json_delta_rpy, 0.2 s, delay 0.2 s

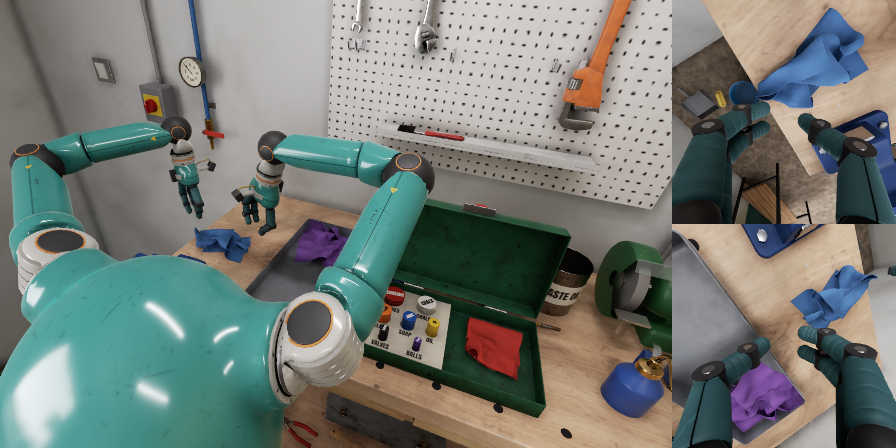R 435 66 154, 7 29 -96, 49 82 28, 28, tips 0 -23 146, 12 22 146, -12 22 147. L 486 295 115, -2 -6 -100, -55 -83 7, 29, tips 0 24 146, 12 -22 147, -12 -23 147. Base. Camera -237 -329 665, 81 22 -55, 30 -95 5

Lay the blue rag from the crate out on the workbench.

{"right": {"position": {"x": -1.2, "y": -1.3, "z": -1.4}, "rotation": {"roll": 0.5, "pitch": 0.1, "yaw": -0.5}}, "left": {"position": {"x": -0.7, "y": -6.6, "z": 0.6}, "rotation": {"roll": 1.4, "pitch": -3.8, "yaw": -6.7}}}
